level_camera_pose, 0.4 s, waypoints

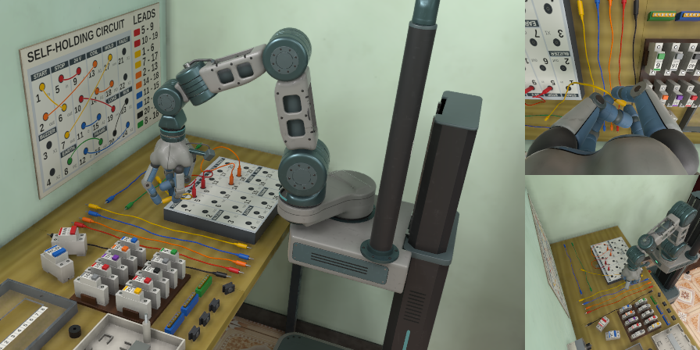R -174 744 1266, 1 100 2, -91 2 -41, 0, tips 0 28 121, 10 0 156, 0 43 158, -10 0 157. Base. Camera 870, 3 47 88, 100 -6 0
R456686566501600502409502459000t500500500i500500500m500500500r500500500 B500500500

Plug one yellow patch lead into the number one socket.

R458686590501600500400501497000i484500491m500484495r515500492
